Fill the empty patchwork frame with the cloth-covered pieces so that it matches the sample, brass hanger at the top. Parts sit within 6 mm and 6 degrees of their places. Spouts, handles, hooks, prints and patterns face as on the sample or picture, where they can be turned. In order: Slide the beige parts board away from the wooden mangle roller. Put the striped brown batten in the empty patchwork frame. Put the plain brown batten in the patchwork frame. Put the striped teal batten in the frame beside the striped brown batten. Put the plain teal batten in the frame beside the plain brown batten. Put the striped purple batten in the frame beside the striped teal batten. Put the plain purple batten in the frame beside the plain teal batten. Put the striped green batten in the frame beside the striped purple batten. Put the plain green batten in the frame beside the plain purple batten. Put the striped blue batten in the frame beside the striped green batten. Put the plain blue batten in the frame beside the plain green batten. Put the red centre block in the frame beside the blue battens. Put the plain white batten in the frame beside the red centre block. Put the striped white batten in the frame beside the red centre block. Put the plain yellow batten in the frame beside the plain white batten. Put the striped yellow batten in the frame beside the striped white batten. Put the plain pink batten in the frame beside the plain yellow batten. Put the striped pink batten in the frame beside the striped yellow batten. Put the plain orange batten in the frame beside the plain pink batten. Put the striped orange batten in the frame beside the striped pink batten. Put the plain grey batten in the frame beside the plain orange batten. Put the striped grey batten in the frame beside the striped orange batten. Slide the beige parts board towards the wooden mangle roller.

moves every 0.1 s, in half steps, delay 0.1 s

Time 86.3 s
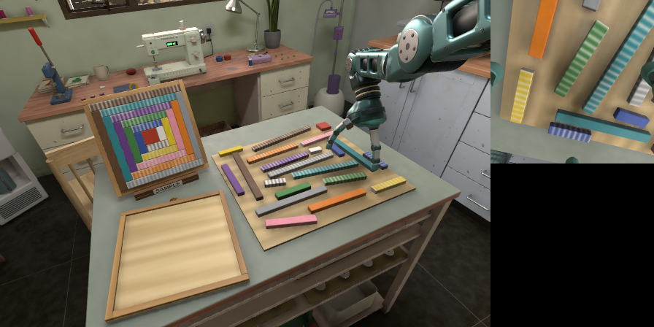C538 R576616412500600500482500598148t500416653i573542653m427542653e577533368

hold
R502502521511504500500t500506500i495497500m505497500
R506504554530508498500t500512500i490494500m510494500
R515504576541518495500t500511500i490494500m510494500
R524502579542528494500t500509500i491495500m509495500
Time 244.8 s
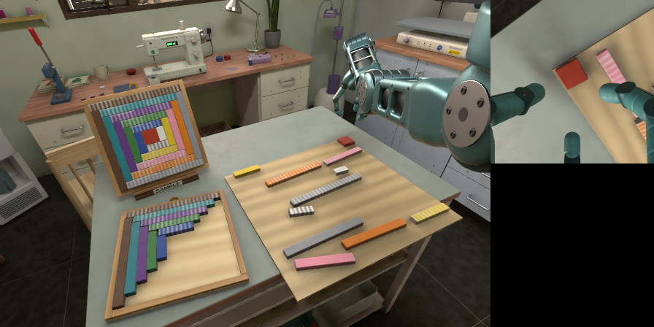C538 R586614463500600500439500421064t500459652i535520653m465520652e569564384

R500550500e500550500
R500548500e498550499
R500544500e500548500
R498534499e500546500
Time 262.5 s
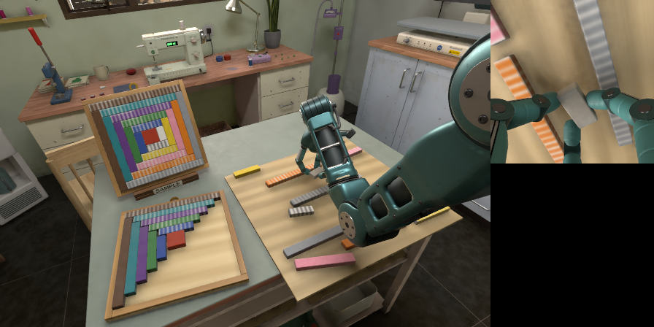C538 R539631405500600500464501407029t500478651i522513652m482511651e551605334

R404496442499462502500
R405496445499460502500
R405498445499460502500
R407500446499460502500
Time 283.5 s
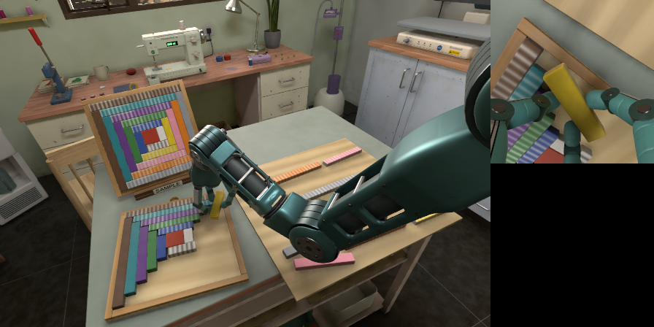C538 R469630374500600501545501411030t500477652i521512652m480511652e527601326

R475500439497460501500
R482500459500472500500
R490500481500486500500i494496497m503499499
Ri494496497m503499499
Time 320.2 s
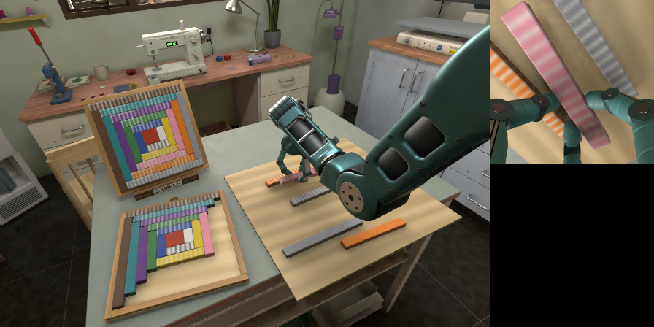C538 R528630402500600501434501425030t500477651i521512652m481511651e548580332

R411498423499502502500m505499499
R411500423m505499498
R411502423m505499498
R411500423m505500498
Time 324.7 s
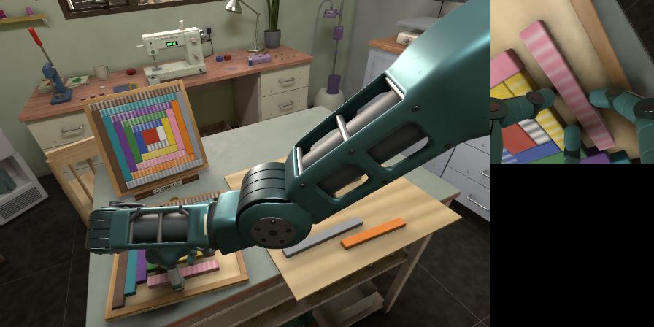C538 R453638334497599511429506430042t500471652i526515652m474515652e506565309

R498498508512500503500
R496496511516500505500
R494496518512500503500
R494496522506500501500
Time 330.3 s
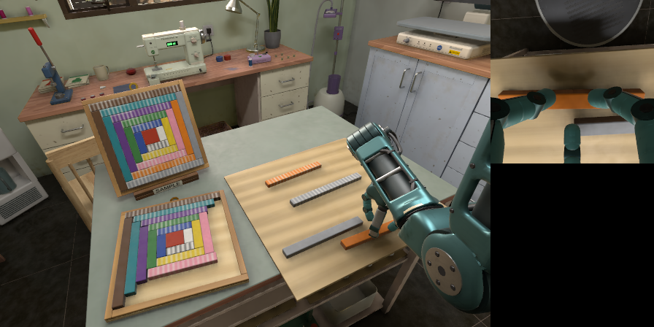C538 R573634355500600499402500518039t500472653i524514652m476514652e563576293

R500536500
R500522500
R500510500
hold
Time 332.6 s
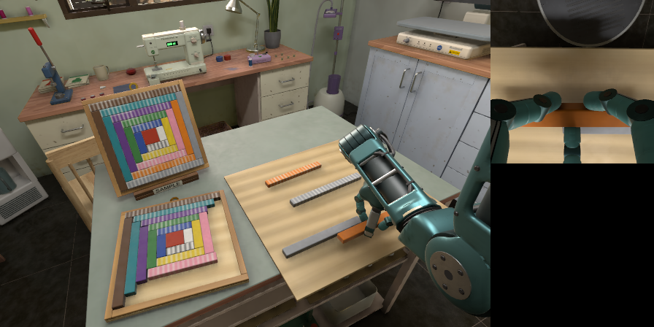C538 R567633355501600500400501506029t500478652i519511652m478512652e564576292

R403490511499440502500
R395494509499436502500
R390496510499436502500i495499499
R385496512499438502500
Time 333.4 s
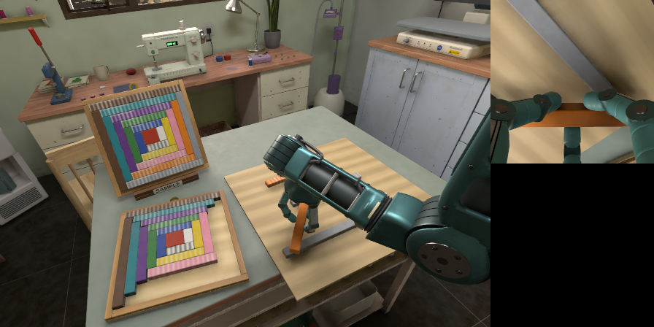C538 R521630360502600500431501427029t500478652i519511652m478512652e558576306

R382500512501458503500i495499498
R382498512500462500500i496499499m507496498
R385500512499464502500i496500499
R392500511499468502500i496500499
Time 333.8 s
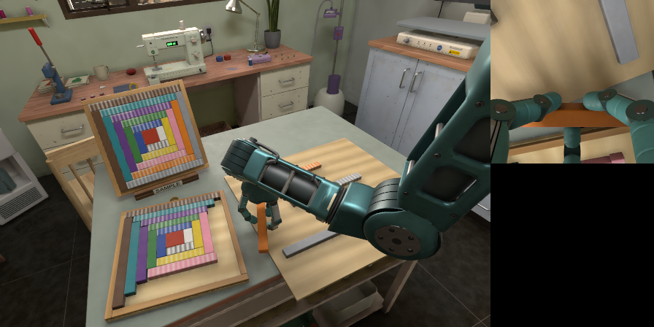C538 R500630362501600500453500412029t500478652i519511652m478512652e547575312

R404500509501474503500i495499498m507495497
R427498506501480503500i495500498m507495497
R451500504499488502500i496500499m507495497
R476500502499494502500i496500499m506496497
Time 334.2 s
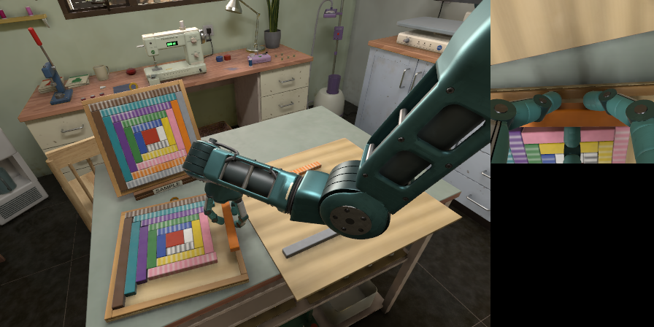C538 R480630364501600500471500404029t500478652i519511652m479512652e534571317

Ri496500499m506495497
R500498500i495500498
Ri495500499
Ri496500499
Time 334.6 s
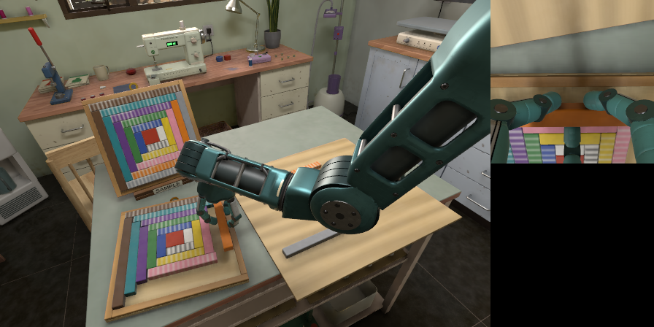C538 R477630364500600499473499404029t500478652i519511652m479512652e532570318

Ri496500499m506495497
R500512500i496500499
R498530499502500501500i496500499
R496538500i496500499
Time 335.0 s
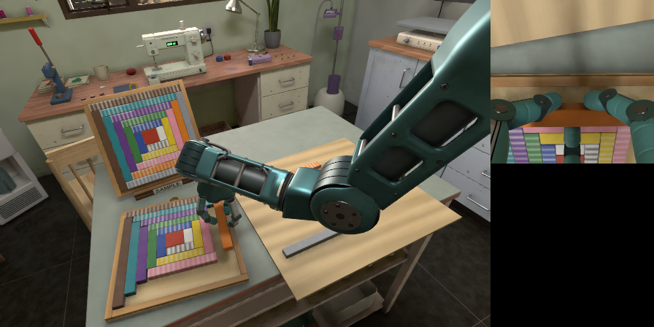C538 R477632364500600499473499404029t500478652i520511652m479512652e531570318

R498532499i495500499
R500520500i495500499
R500514500i495500498m506495497
Rt500501499i498500499m503498499
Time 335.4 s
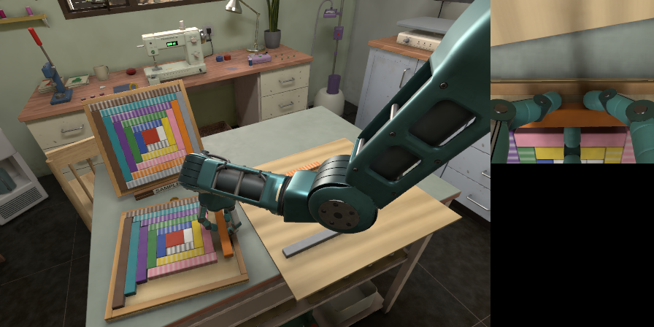C538 R477637364500600500473500404029t500478652i520511652m479512652e531569318

R499502502t500501500i501500500m501500500
Rt500499500m499500500
Rt500498500i502501500m499501500
Rt500497500i503501500m498501499
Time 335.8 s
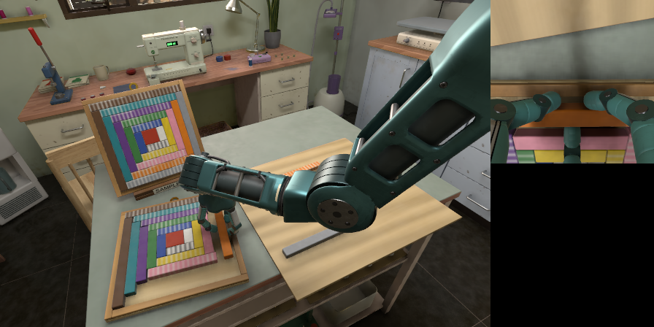C538 R477638364500600500473500404031t500477652i520512652m477513653e530569319

Rt500497500i503502500
Ri503502501m499501500
Rt500498500i503502501m500500501
R503500499498500508500t500498500m501499500
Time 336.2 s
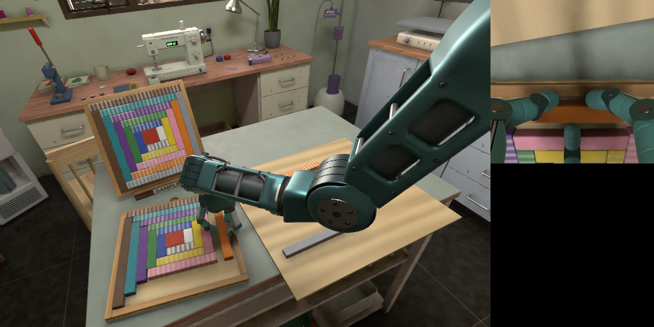C538 R477638364500600500473500404036t500474652i522513652m475514652e530569319

R503496499494500522500t500499500
R500494500491500532500
R494494499492500534500t500501500i502501501
R486496496494500526500
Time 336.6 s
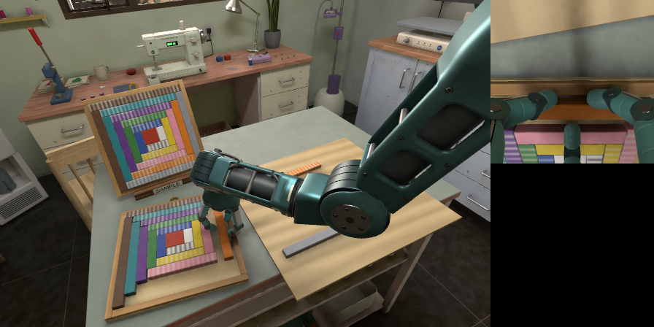C538 R476637364485599496474492404037t500473652i524514652m477514652e539572317

R480498495t500499500
R475500495
R478500494i500500499
R486500496
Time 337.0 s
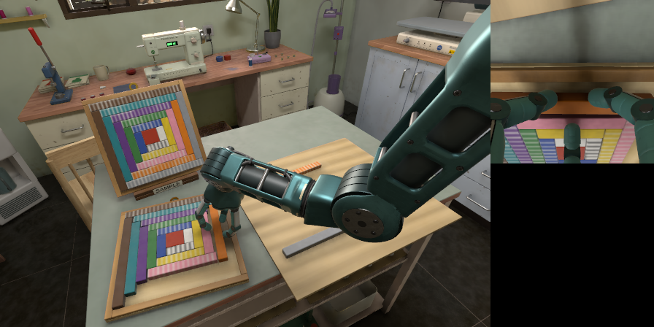C538 R472637363476597494475488404038t500473652i524514653m477514652e538572317

hold
Ri498499500
Rt500501500i496498499m502499500
Rt500504499i493496498m506497498
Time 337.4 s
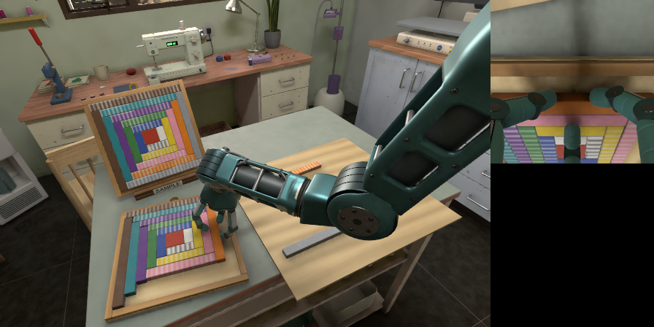C538 R471637363476597494475488404039t500473652i526515653m477514652e538572317

R494494499501500494500t500503499i494496498m504497499
R494482499505500484500t500499500i497498499m499500500
R498474503506502482500t500495501i502501500m494504502
R508478514504504486500t500494501i503502500m492504501
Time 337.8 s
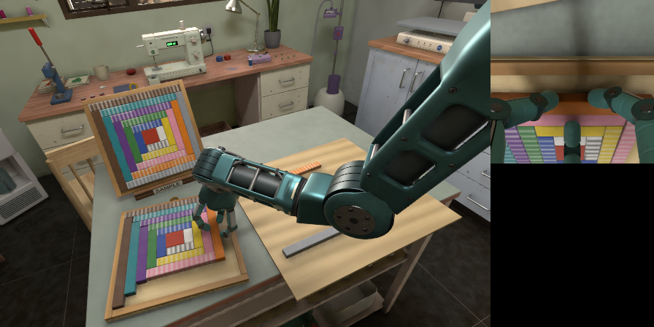C538 R471635363483598496474492404035t500474651i524514652m480512651e534571318

R529482530502506489500
R549482547501508491500m497502500
R563482562502512489500
R572484572502514489500
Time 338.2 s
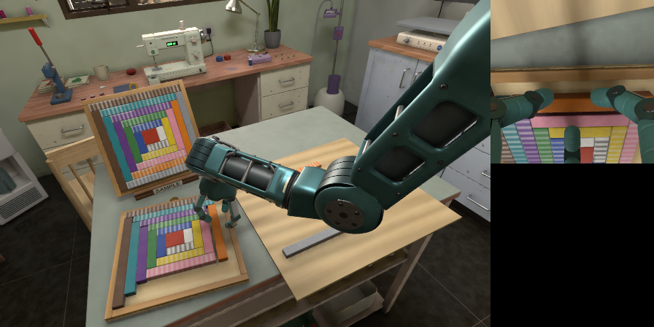C538 R476632368489599498470494405045t500469652i527515652m473515652e534570319

R573486577502514489500
R576492577501514491500
R576494577502514492500
R578496578503514495500
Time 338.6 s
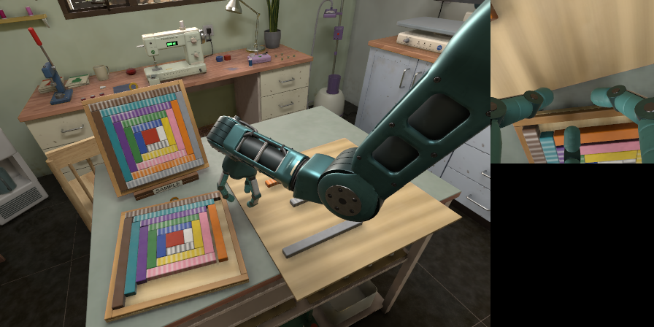C538 R491629383496600499461497408045t500469652i527516652m473516652e537570325

R579498579503514495500
R579498579502512497500
R577498579502512497500
R577498579501512498500
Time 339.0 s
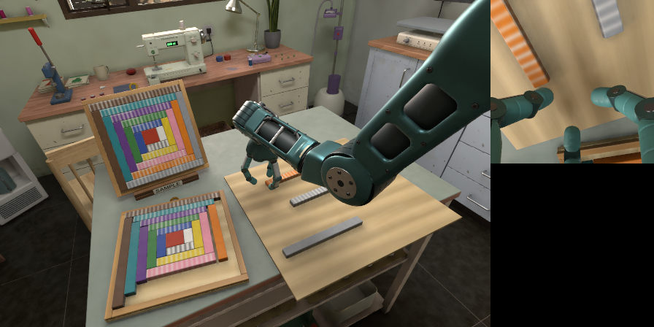C538 R510628401499600500451500413045t500469652i527516652m473516652e541568334

R575500574501510498500
R569500568501508498500
R556500555501506498500
R540498542
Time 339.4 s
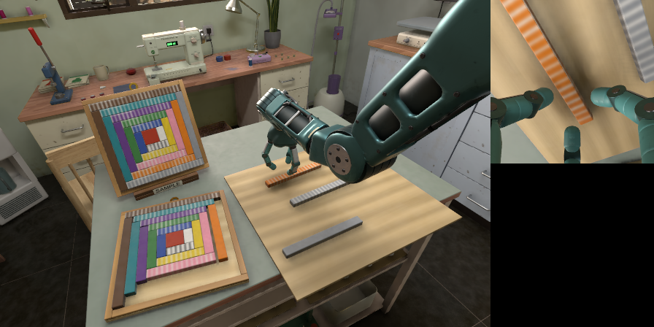C538 R523628414500600500446500416045t500469652i527516652m473516652e543566341

R524498526502502501500
hold
R502500501
hold
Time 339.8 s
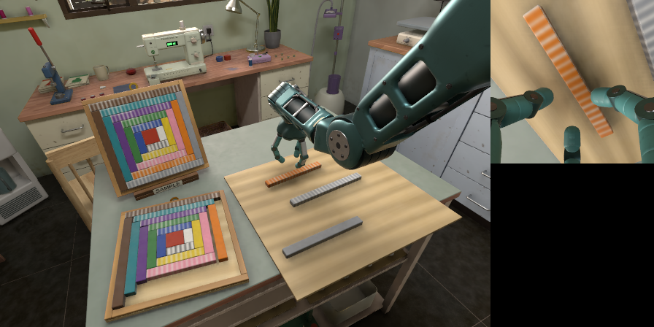C538 R529628421500600500444500417045t500469652i527516652m473516652e544564345

hold
R500500500504510500500
R501500498508522502500
R501500498513538505500
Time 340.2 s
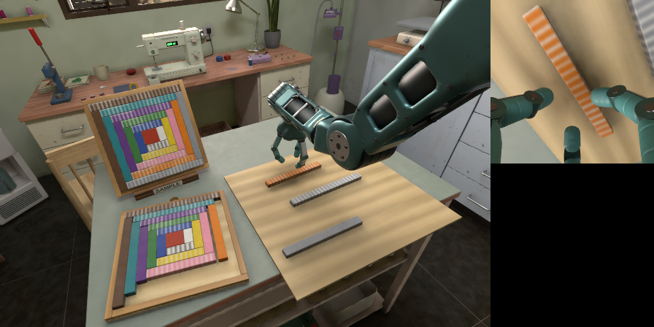C538 R529628421500600502441502419045t500469652i527516652m473516652e544564344

R500500496516552509500
R500500496518564513500
R500500496520570517500
R502500497519574518500
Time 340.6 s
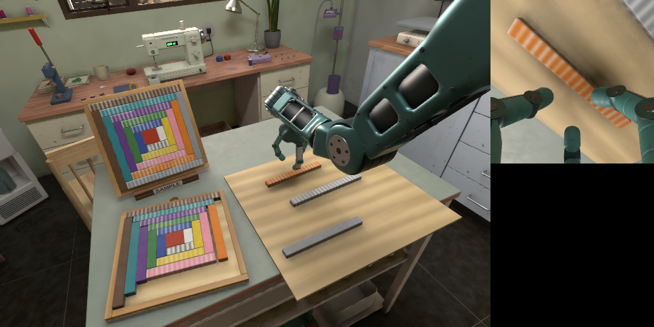C538 R529628420496599515415504448045t500469652i527516652m473516652e544565342

R502502497517574522500
R501500498514574524500
R501500498512572528500
R503500499511572529500
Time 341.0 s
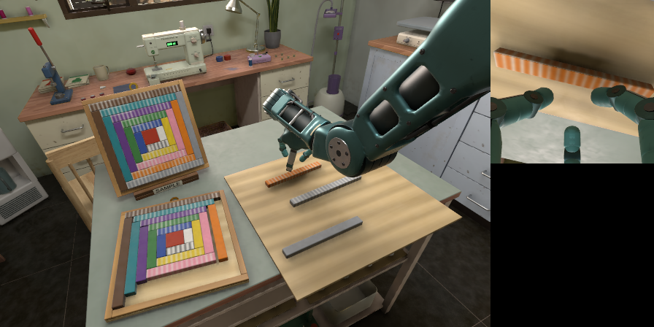C538 R529628420492595530400492497045t500469652i527516652m473516652e544565343

R504502498508572530500
R502500497507572532500
R501500498505570535500
R502500497502570536500
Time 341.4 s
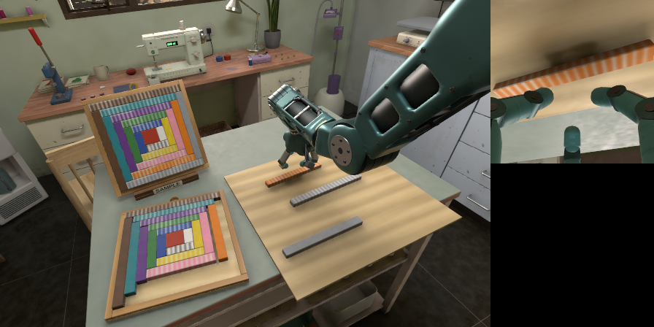C538 R529628419489591541415470544045t500469652i527516652m473516652e546565343

R503500499499570537500
R503500499498570536500
R501500498497568537500
R501500498496568539500
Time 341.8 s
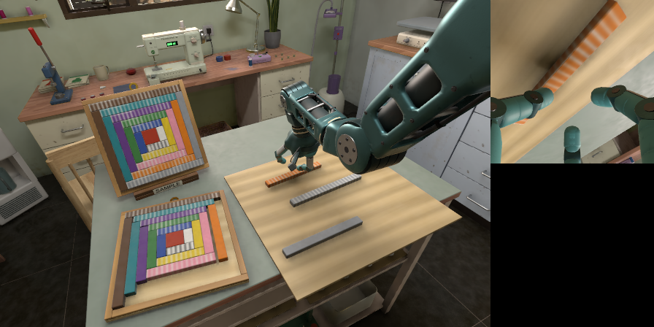C538 R530628419488588546456454577045t500469652i527516652m473516652e549566343

R504500498494568538500
R504500498492568537500
R501500498491568539500
R501500498490568538500
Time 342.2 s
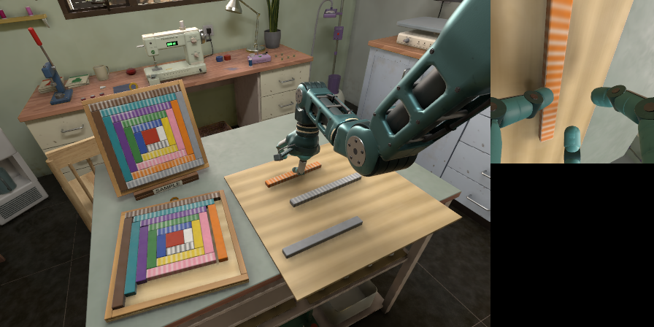C538 R530628419488587548503452588045t500469652i527516652m473516652e553567342

R501502498488568537500
R500500500486568536500
R503500499484568535500
R503500499483568534500
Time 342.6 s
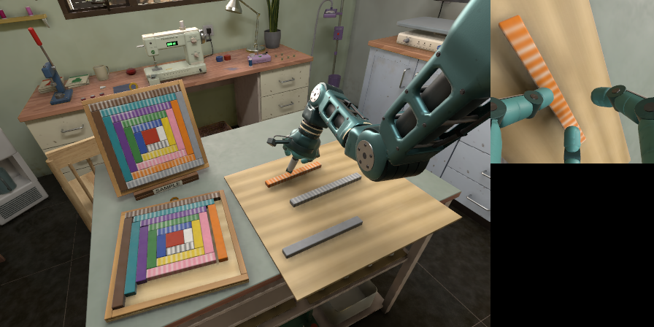C538 R530628419488588546560469574045t500469652i527516652m473516652e557568340

R501500498484568532500
R501500498482570531500
R501500498481570528500
R500498500480572526500
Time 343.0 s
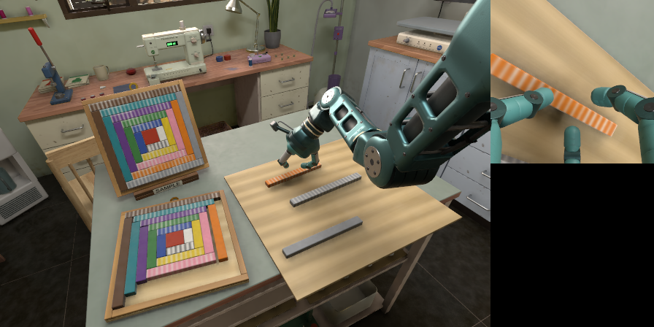C538 R530629418489591541590491543045t500469652i527516652m473516652e559570337

R500500500477572524500
R501500498476572521500
R500500500477572519500
R500500500478572515500
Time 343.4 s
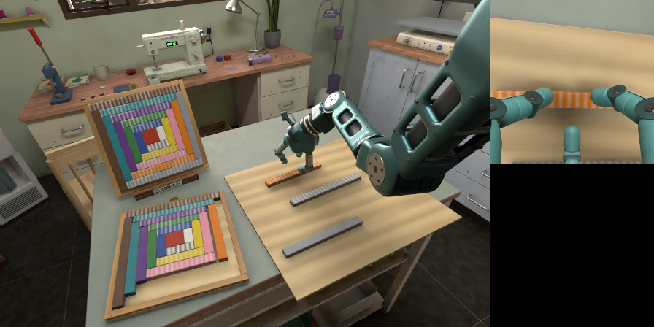C538 R531628418493595529598512487045t500469652i527516652m473516652e559571333

R500500500476572514500
R501500498474574508500
R500500500474574506500
R499498502476568502500
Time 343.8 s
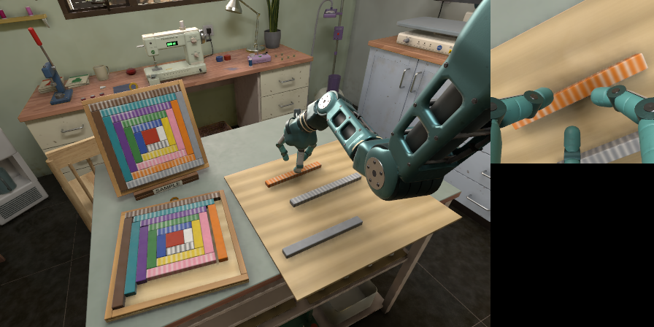C538 R531629418497599515578512438045t500469652i527516652m473516652e557571333

R499500502478560501500
R500500500482548499500
R498500499488534497500
hold
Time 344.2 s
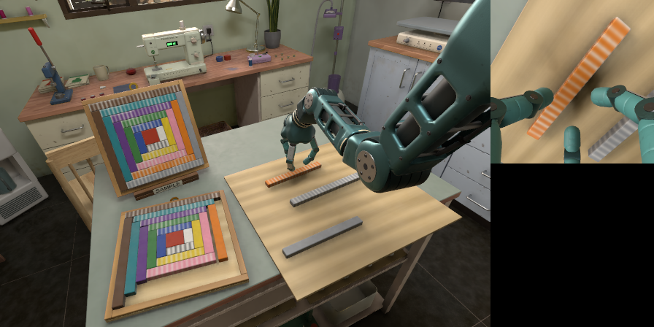C538 R531629418500600502548501412045t500469652i527516652m473516652e554569337

R499500497498506499500
hold
hold
R501522498
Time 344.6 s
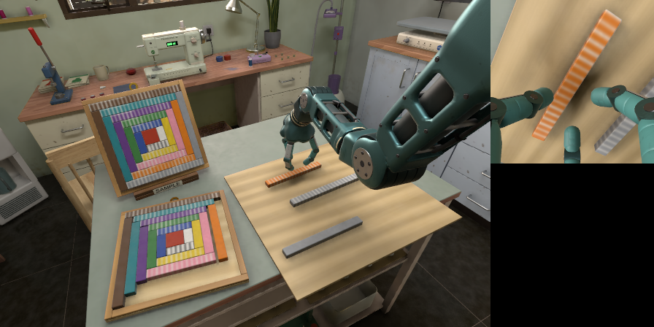C538 R531628417501600500543500410045t500469652i527516652m473516652e554569337

R501544498499498502500
R503554499
R501548503
R500536500
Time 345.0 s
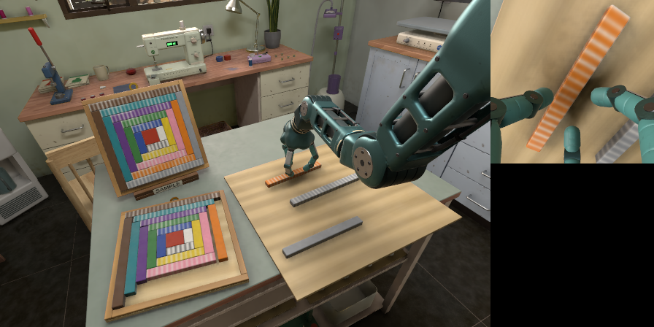C538 R531637417500600499544499410045t500469652i527516652m473516652e554569338

R500524500
R500510500
hold
hold
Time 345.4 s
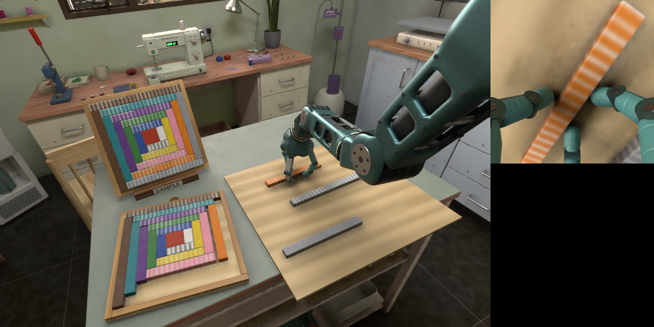C538 R531641417500600500544500410045t500469652i527515652m473516652e554568339

Rt500505500i496498500m504498500
Rt500511500i491495500m509495500
Rt500502499i497498499m503498499
Rt500504499i493496498m506496498
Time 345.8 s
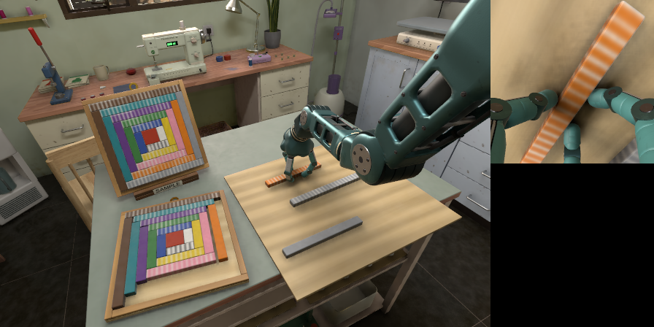C538 R531641417500600500544500410034t500475653i522513652m478513652e554568339

Rt500503498
Rt500505499i494497499m505497499
R500500500
hold
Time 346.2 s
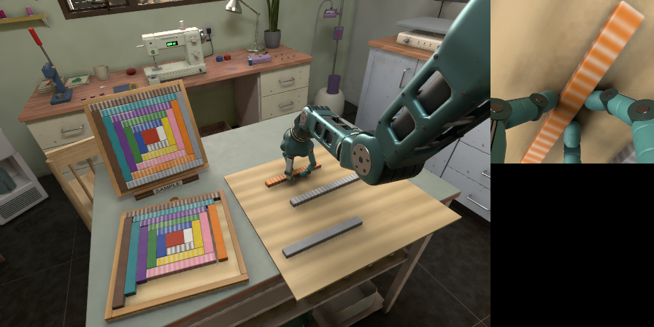C538 R531641417500600500544500410030t500475652i520511652m480512651e554568339

Rt500505499
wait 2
R500474500
R498450499
R491452492500492500500
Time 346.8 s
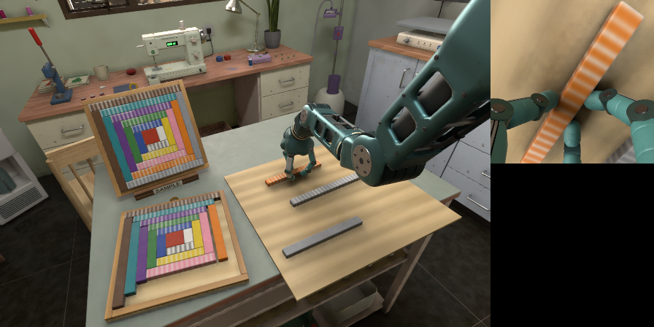C538 R531638417500600500544500410030t500475652i520511652m480511651e554569339

R481476477500482500500
R469490461500468500500
R457492450500456500500
R449490440500446500500
